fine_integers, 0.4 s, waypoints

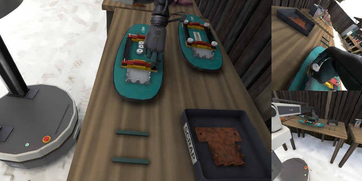R 773 -84 919, 0 1 -100, -6 -100 -1, 19, tips 16 30 122, 24 63 123, 6 66 123, -8 28 65, -17 31 56. Base. Camera 705 -640 1338, 1 68 -73, 99 10 10
77275,-8375,91870,-31344,956,-55,1922,1584,3030,12152,2437,6332,12267,591,6574,12258,-832,2839,6491,-1680,3135,5609,0,0,0

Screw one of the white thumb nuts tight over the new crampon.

77293,-8465,91941,-30456,7720,60,427,1575,4066,11806,2284,5582,12085,643,5882,11990,-844,2843,6352,-1632,3140,5669,13,2,1
